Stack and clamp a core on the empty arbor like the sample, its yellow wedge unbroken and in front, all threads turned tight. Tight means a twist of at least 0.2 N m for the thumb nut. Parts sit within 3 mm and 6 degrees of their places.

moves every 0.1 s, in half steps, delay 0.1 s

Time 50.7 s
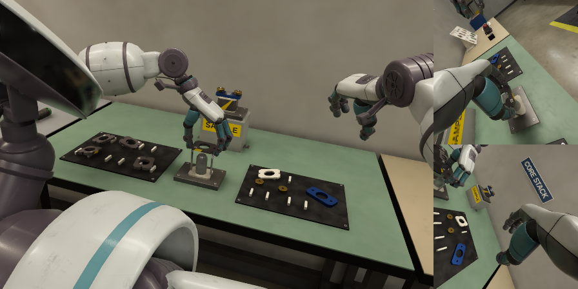C526 R586563442532582548458467584068t521514653i534602655m509602655e604564290 L499605475499600501403499523064t521485653i530401654m506400654e366570466

L498514501503500500500
L500510500
L500510500
hold
hold
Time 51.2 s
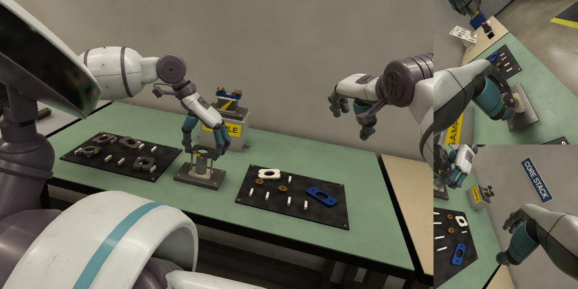C526 R586563442532582548458467584068t521514653i534602655m509602655e604564290 L499609475499600503403498523064t521485653i530401654m506401654e365572466

hold
L500508500
L500516500
L500522500
L500520500
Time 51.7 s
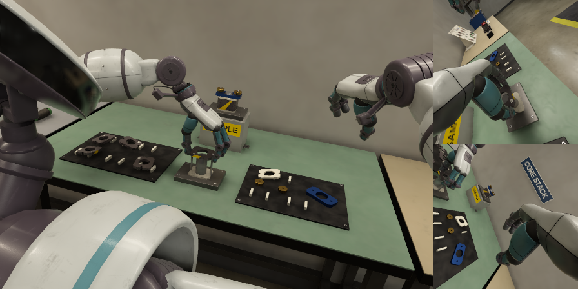C526 R586563442532582548458467584068t521514653i534602655m509602655e604564290 L499611475499600503403498523064t521485653i530401654m506400654e365573466

L500520500
L500526500e497504500
L500534500t501486499
L501532502
L500534500
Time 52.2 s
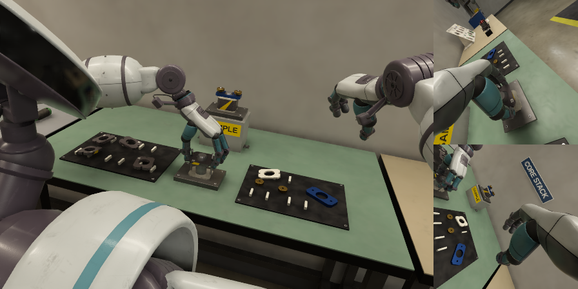C526 R586563442532582548458467584068t521514653i534602655m509602655e604564290 L499617475499600503403498523063t521485653i530402654m506401654e364575466

L500534500
L500528500
L500518500
L500508500
hold
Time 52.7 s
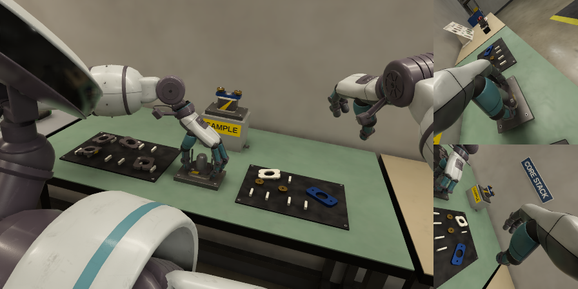C526 R586563442532582548458467584068t521514653i534602655m509602655e604564290 L498624475499600503403498523063t522485653i530401654m506401654e364579466

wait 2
Lt500494500i500504500m500502500
Lt499500500i500501500m500501500
Lt500501500i500499500m500499500
hold
Lt500501500i500499500m500499500
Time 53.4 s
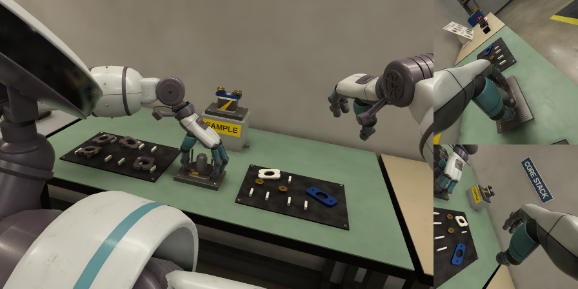C526 R586563442532582548458467584068t521514653i534602655m509602655e604564290 L499624475499600503403498523066t521487653i530400654m506400655e364580466

L500500500i500498500m500499500
Lt500505500i500494500m500495500
Lt500506500i500493500m500492500
Lt500504500m500494500
hold
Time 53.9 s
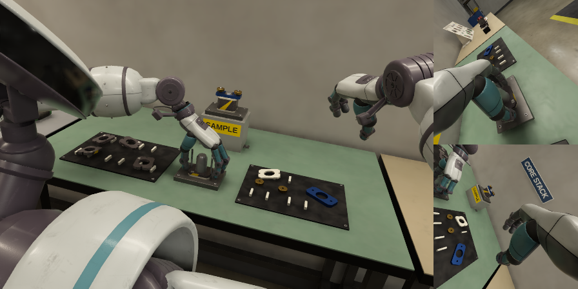C526 R586563442532582548458467584068t521514653i534602655m509602655e604564290 L499624475499600503403498523078t521491653i530394654m506394655e364580465

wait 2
L500498500
L500494500
L500482500
L500468500e501478502
L500452500e500470500
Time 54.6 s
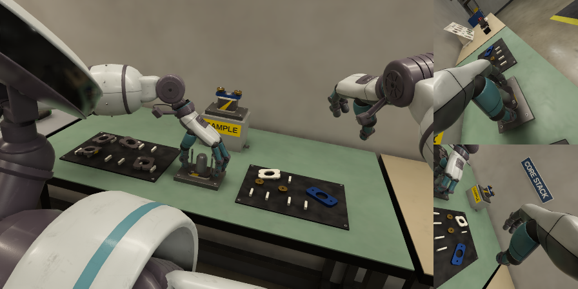C526 R586563442532582548458467584068t521514653i534602655m509602655e604564290 L499622475499600503403498523079t521492653i530393654m506392654e364579466

L500438500e506468501
L500428500e508466501
L497432500e508468501
L490436503500506500500e502474499
L478450507497514500500m499500500e496484498
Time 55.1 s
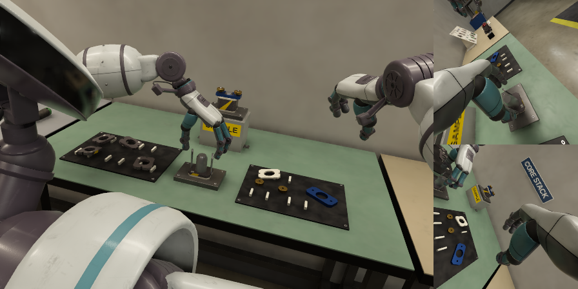C526 R586563442532582548458467584068t521514653i534602655m509602655e604564290 L498605475499600504403498523079t521492653i530393654m506392654e365571466

L462468510497520500500
L449484513497528500500
L440494514496534498500
L435500518494536499500
L432504518494536499500e479516496
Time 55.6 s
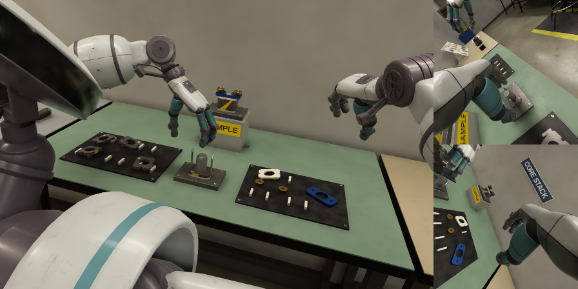C526 R586563442532582548457467584068t521514653i534602655m509602655e604564290 L486599477501600501411501546079t521492653i530393654m505392654e360572465

L434506517497538500500e478512495
L434506517497538500500e481514495
L434506517497538500500e483516495
L432510518496536498500e488516497
L434514517496536498500e483514495
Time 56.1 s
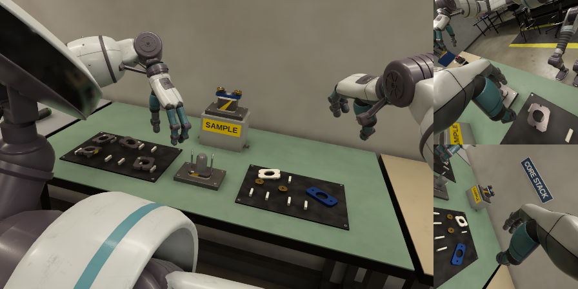C526 R586563442532582548457467584068t521514653i534602655m509602655e604564290 L469600481504600499431504573079t521492653i530393654m505392654e354576463

L434514517497538500500
L434514517497538500500
L434512517497538500500
L434514517499538498500e489506496
L434512517499538498500e489502496
